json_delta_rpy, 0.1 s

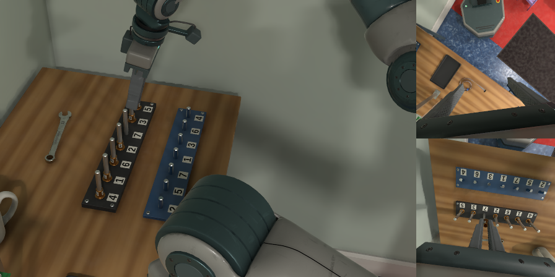R 396 -690 118, 14 -15 -98, 71 71 0, 13. L 666 -67 268, 0 0 -100, 0 100 0, 128. Camera 827 114 842, -46 -58 -67, -81 58 6

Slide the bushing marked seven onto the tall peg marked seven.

{"right": {"position": {"x": 1.1, "y": -1.7, "z": -2.0}, "grip": 0.00}}
